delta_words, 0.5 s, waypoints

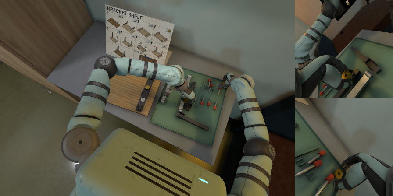R 411 797 405, 0 100 -1, 28 1 96, 38, tips 13 14 105, 20 65 106, 5 65 105. L 167 744 286, 0 100 0, -91 0 42, 19, tips 13 -22 104, 20 -53 105, 6 -55 105. Base. Camera 833, -5 92 38, 100 5 0

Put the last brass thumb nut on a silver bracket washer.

R right 1 down 15 away 1 tipaway 0 close 2t500500500i500499500m500499500 L right 0 close 14t502481494i499509497m500509496 B500500500
